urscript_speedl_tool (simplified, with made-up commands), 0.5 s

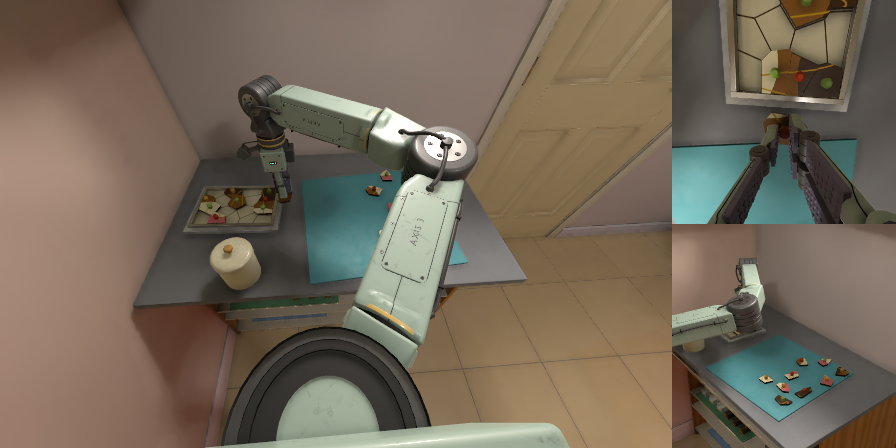R -148 460 502, 0 100 -1, -9 1 100, 11. Base. Camera 540, 0 77 64, 100 0 0

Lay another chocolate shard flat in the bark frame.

speedl(in_tool([0.280, 0.069, 0.010, 0.00, 0.00, -1.48]), a=5)
rq_move(236)
set_base([0.000, 0.000, 0.000])
